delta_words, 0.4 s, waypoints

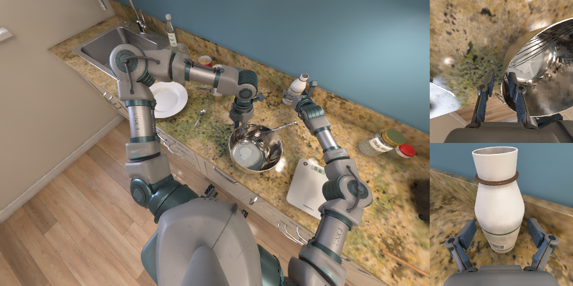R 420 575 574, 3 34 94, 100 1 -3, 96. L 104 530 322, 5 100 -8, 55 -9 -83, 28. Base. Camera 643, 0 90 43, 100 0 0

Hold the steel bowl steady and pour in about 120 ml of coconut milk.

R left 1 near 2 tipaway 0 close 35 L right 0 tipaway 0 close 18
